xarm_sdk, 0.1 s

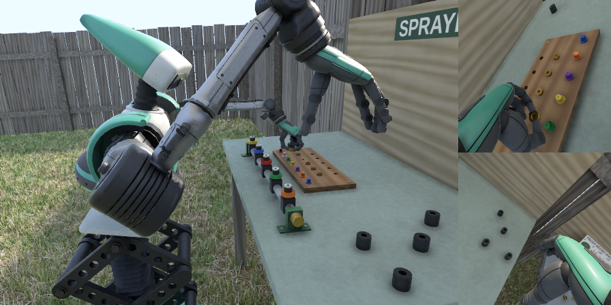R 453 -397 356, 1 0 -100, 100 0 1, 96, tips 15 -12 123, 21 106 124, 4 106 125, -13 107 122, -28 104 102. L 608 356 63, 1 1 -100, -80 60 0, 7, tips 18 -30 107, 18 -62 108, 6 -43 67, -10 -40 59, -21 -40 54. Base. Camera 216 -891 485, 9 95 -31, 99 -11 -5
right.set_servo_cartesian([452.6, -397.5, 355.8, 179.7, 0.2, 90.1])
right.set_gripper_position(850)
right.move_thumb(14.9, -12.1, 123.1)
right.move_index(21.1, 105.7, 124.2)
right.move_middle(3.9, 106.3, 125.3)
right.move_ring(-12.5, 106.7, 121.6)
right.move_little(-28.1, 104.4, 102.2)
left.set_servo_cartesian([608.3, 355.5, 63.3, -179.8, 0.6, -126.7])
left.set_gripper_position(62)
left.move_thumb(18.3, -30.3, 106.7)
left.move_index(18.4, -61.5, 108.0)
left.move_middle(6.1, -43.3, 67.2)
left.move_ring(-9.5, -40.1, 59.2)
left.move_little(-21.2, -39.7, 53.6)
base.move(0.0, 0.0, 0.0)

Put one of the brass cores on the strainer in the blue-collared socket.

right.set_servo_cartesian([452.5, -397.6, 355.8, 179.6, 0.2, 90.1])
right.move_thumb(14.9, -12.0, 123.1)
right.move_index(21.1, 105.6, 124.2)
left.set_servo_cartesian([556.9, 349.0, 90.2, -179.9, 0.1, -126.7])
left.set_gripper_position(0)
left.move_thumb(18.0, -32.5, 104.8)
left.move_index(19.1, -56.4, 105.9)
left.move_middle(6.1, -43.3, 65.2)
left.move_ring(-9.5, -41.1, 57.1)
left.move_little(-21.1, -40.5, 52.3)
base.move(0.1, 0.1, 0.0)
